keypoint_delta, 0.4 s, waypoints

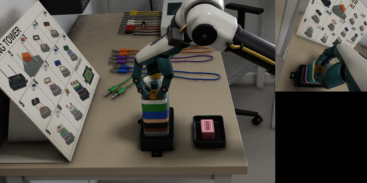R 3 441 767, 0 100 -1, -91 1 42, 18, tips 17 32 123, 24 65 125, 6 66 125, -10 42 57, -22 41 51. Base. Camera 1441, -4 50 87, 100 8 0

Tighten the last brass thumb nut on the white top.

R498500500472500496530500510t499517493i498492498m500491496r500500500l500500500 B500500500
